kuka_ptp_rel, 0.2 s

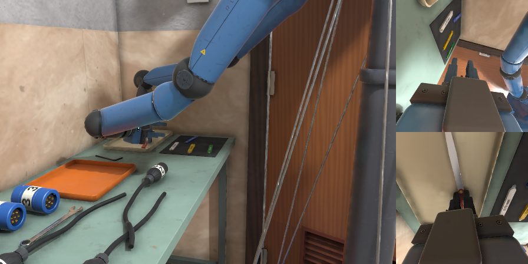R joints -5 41 39 0 -79 75, 646 -165 15, 0 0 -100, -94 -34 0, 13. L joints -3 30 43 71 -102 -22, 503 -15 101, -35 -91 -24, -8 -22 97, 24. Torso joints 703. Base. Camera -20 928 357, 37 -90 -24, -92 -38 -1

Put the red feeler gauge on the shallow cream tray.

R: PTP_REL {A1 -0.02, A2 -0.28, A3 0.78, A4 -0.02, A5 -0.52, A6 0.02}
R: GRIP(25.8)
L: PTP_REL {A1 0.00, A2 -0.21, A3 0.44, A4 0.04, A5 -0.07, A6 0.17}
